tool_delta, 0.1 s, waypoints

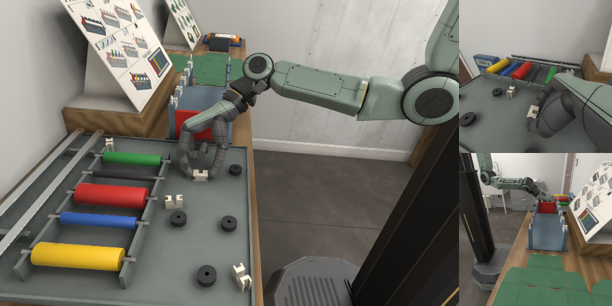R -34 382 495, 2 82 -57, -100 1 -3, 15, tips 21 32 147, 21 80 149, 8 52 86, -13 49 76. Base. Camera 1268, 4 55 83, 100 -8 0

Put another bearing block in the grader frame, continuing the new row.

R504500494500500500485t499508499i500492499m500500495r500500496 B501500500
